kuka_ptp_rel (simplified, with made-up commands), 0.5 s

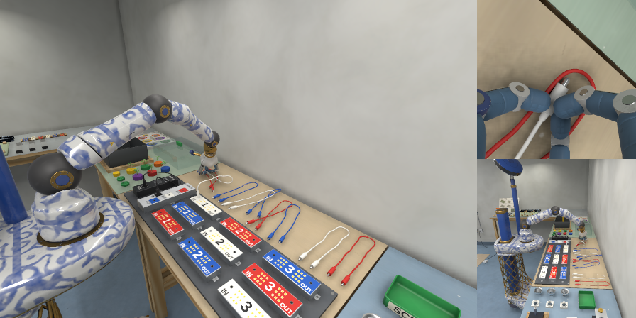R joints -9 61 5 67 31 40 -19, 679 230 8, 17 45 -88, 97 7 22, 5, tips 0 -15 133, 6 3 129, -6 8 134. Torso joints 570. Base. Camera 53 -718 538, 62 69 -37, 75 -66 1

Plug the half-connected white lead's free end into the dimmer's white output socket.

PTP_REL {A1 -0.13, A2 -2.56, A3 -0.35, A4 0.86, A5 -0.42, A6 1.49, A7 1.13}
GRIP(22.5)
SET_thumb({thumb_x 0.0, thumb_y -10.0, thumb_z 2.8})
SET_index({index_x 13.1, index_y 7.9, index_z 4.1})
SET_middle({middle_x -18.8, middle_y 8.9, middle_z 5.3})
